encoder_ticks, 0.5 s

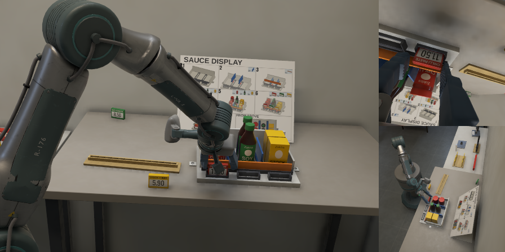R joints 85 20 111 58 38 -97, 209 -569 55, 55 -33 -77, 53 85 1, 67. Torso joints 22. Base. Camera -615 10 581, 78 -49 -38, -51 -86 5
3014,2280,3309,2702,2477,946,67,22,0,0,2048

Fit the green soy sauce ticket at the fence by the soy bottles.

2956,2211,3256,2586,2499,1149,80,22,0,0,2048
